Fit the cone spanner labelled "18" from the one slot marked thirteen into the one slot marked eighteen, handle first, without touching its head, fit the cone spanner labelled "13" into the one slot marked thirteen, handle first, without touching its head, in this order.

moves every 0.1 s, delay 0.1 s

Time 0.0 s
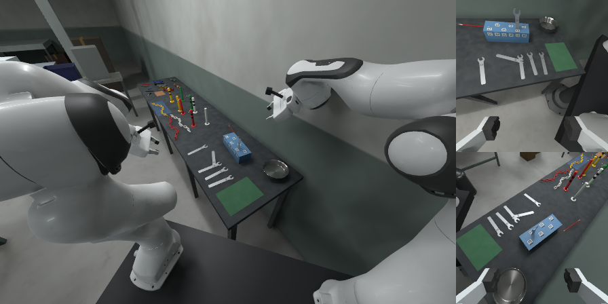C543 R549596425434572522520489597080e594539297 L416620389571568516534487407080e436533288

hold
L508502504
L520506510500499501494
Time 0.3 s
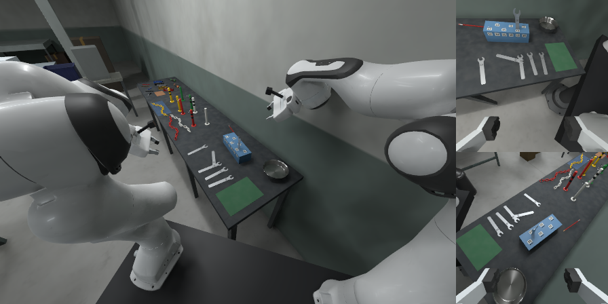C543 R549595425434572522520489597080e595539297 L418620389572568516534487407080e436532288

L532510517501499503500
L540512521501499503490
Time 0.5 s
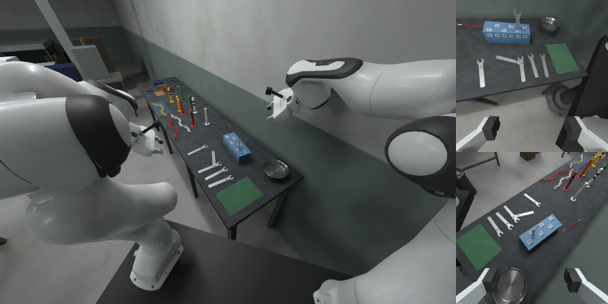C543 R549596425434572522520489597080e594539297 L424622393570569517535488407080e436532288

L544513523501498503500
L545513523502498503496
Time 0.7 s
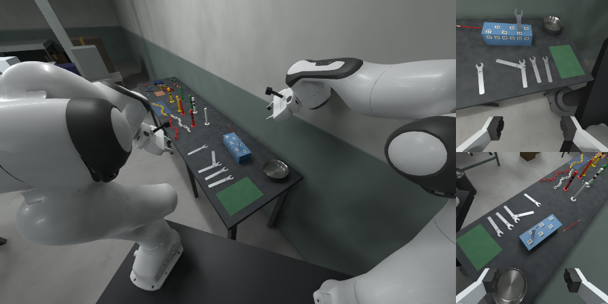C543 R549596425434572522520489597080e594539297 L434626398568571518536489407070e436532290

L546513523502498503500
L546514524502498503496
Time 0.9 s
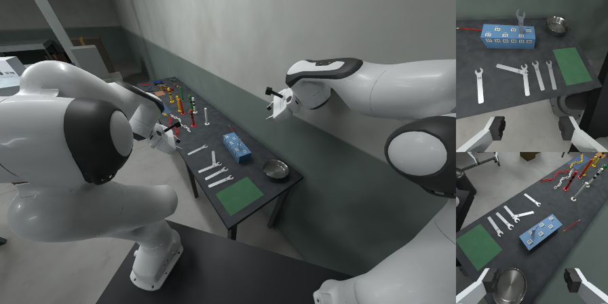C543 R549595425434572522520489597080e594539297 L444628403566572520537491408066e435531293

L545513524502498503500
L545513523501499503496
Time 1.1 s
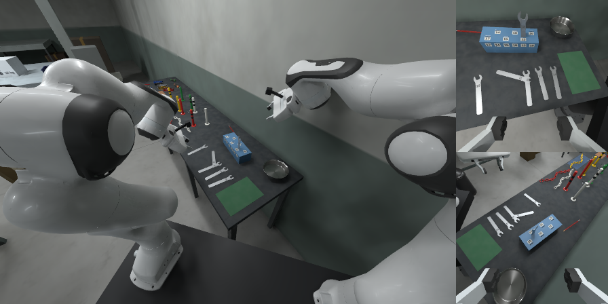C543 R549596425434572522520489597080e594539297 L453631408564574521539492408062e435531298

L546513523501499503500
L546514524502498503496
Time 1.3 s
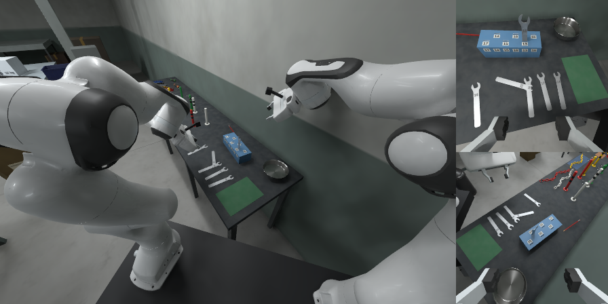C543 R549596425434572522520489597080e594539297 L463634413563575521539493408058e435530305

L546513523502498503500
L546513523502498503496
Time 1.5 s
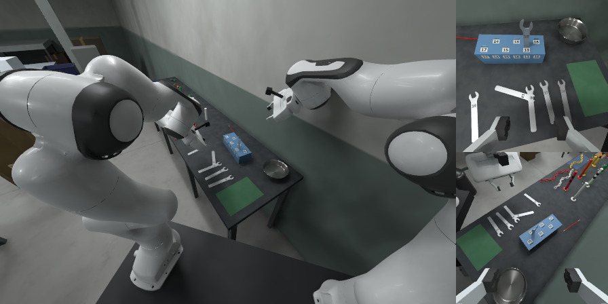C543 R549596425434572522520489597080e594539297 L473637419560576523541495409054e435530313

L546513524502498503500
L545514524502499503500
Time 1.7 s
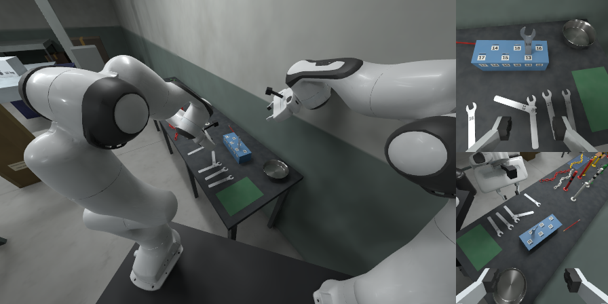C543 R549596425434572522520489597080e594539297 L483640424558578525542497409050e436532322

L539512521502499502500
L531508516501499501500
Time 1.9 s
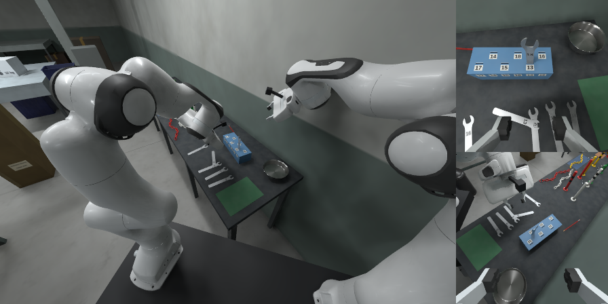C543 R549596425434572522520489597080e594539297 L492643428557579525542499409050e437534330

L520505510501499501500
L511503505501499501497
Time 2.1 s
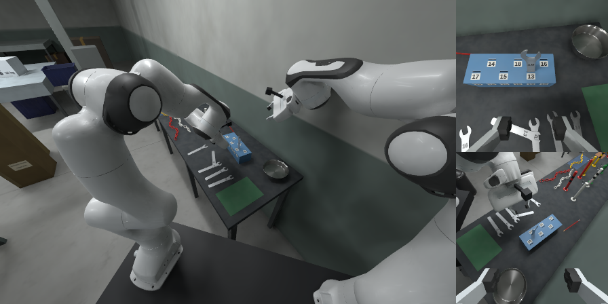C543 R549596425434572522520489597080e594539297 L496644431556579526543499410050e438535335

L504501503
hold
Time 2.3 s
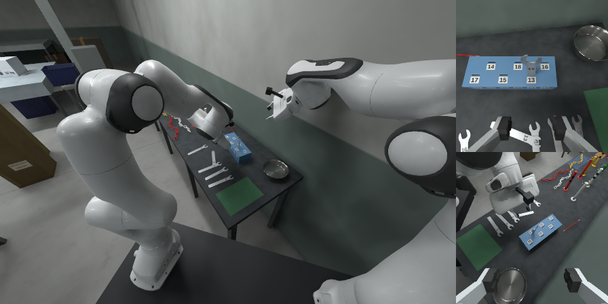C543 R549596425434572522520489597080e594539297 L498644432555579527544500410050e438536336

hold
hold
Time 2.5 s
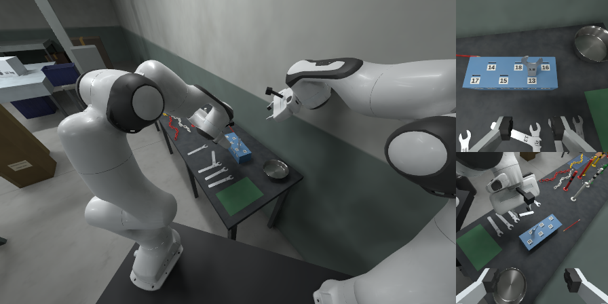C543 R549596425434572522520489597080e594539297 L498644432555579527544500410047e438536336

L501500500
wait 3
L503503502502500496500
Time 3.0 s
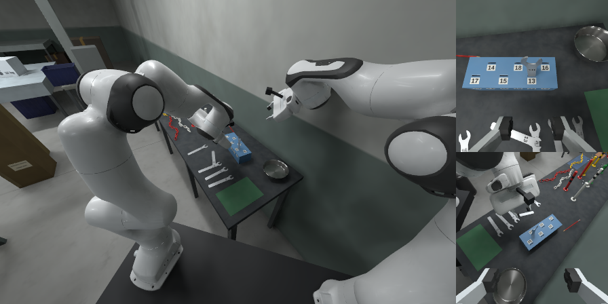C543 R549596425434572522520489597080e594539297 L498644432555579527544500410047e438536336

L507507504504500491496
L510511505505500488500
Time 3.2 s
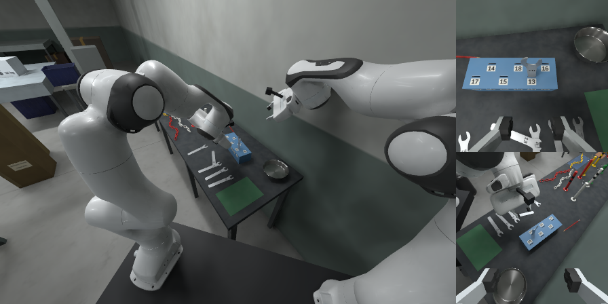C543 R549595425434572522520489597080e594539297 L499645432558576528544500410047e438537339

L511511506506500486493
L512511506507500486500
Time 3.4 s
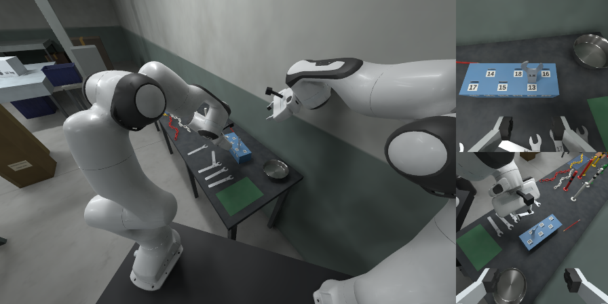C543 R549596425434572522520489597080e594539297 L501648433565569532543500410040e437539343

L512511507507500486497
L513511506506501485500e491512522
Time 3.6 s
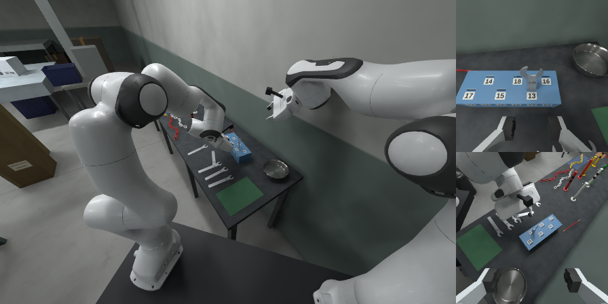C543 R549596425434572522520489597080e594539297 L504650435572560535544501410037e436541347

L513512507506500485500
L515513509506500486500
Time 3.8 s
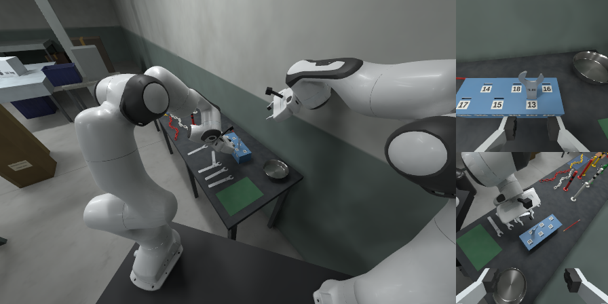C543 R549596425434572522520489597080e594539297 L507653436578550538543500410037e434544352

L519513509506500487500
L519511510504500492500
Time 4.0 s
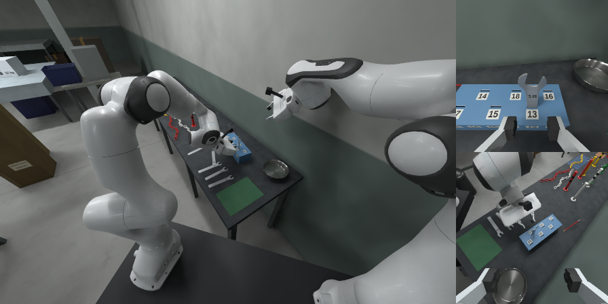C543 R549596425434572522520489597080e594539297 L511655438583540540543500410037e434548358

L517509508501500496497
L515505506
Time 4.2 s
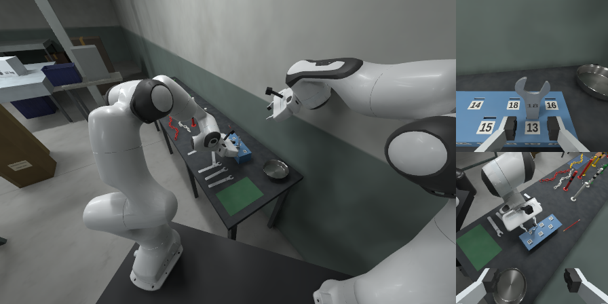C543 R549596425434572522520489597080e594539297 L515658441584535541544501410037e434551361

L510505504
L505503503
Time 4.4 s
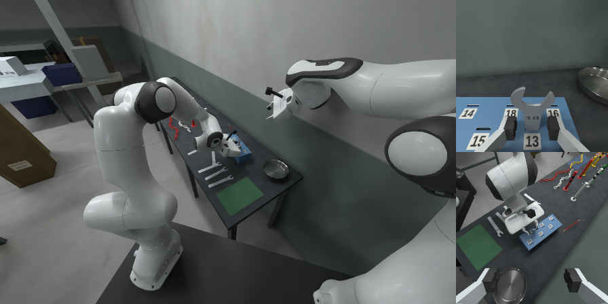C543 R549596425434572522520489597080e594539297 L518659442585534541544500410034e435553363

hold
hold
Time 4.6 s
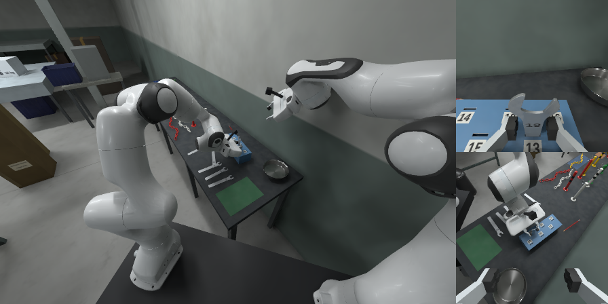C543 R549596425434572522520489597080e594539297 L519660442585534541544500410034e435553364

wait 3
L500500500500500500466
hold
hold
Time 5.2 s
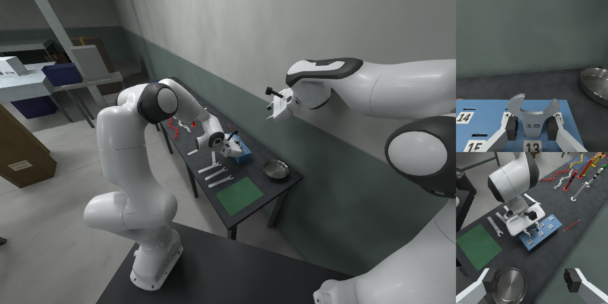C543 R549596425434572522520489597080e594539297 L519660442585534541544500410034e435553364

hold
hold
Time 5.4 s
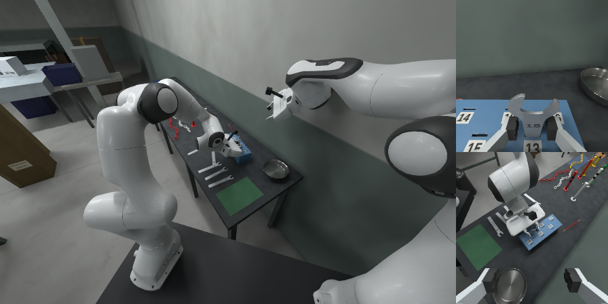C543 R549596425434572522520489597080e594539297 L519660442585534541544500410019e435553364

hold
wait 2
L500490500
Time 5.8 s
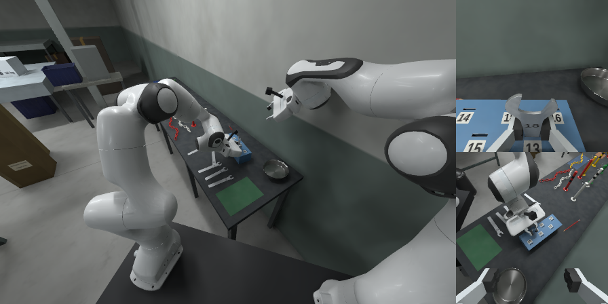C543 R549596425434572522520489597080e594539297 L519660442585534541544500410019e435553364

L500480500
L500471500
